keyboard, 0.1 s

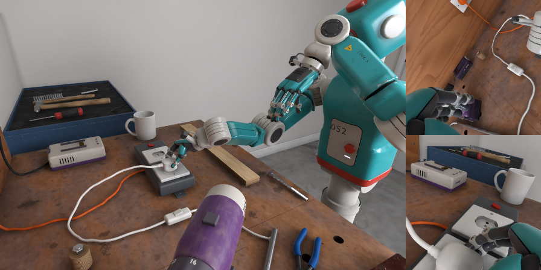R -87 355 586, -56 77 -30, -48 -1 88, 25, tips 10 12 82, 15 47 83, 3 47 82, -7 28 37, -15 28 33. L 169 169 471, 0 100 0, 88 0 48, 63, tips 10 8 81, 14 -69 82, 3 -70 83, -8 -70 80, -19 -69 68. Camera 420, 0 42 91, 100 -1 0

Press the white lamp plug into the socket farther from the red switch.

R> f1 x15
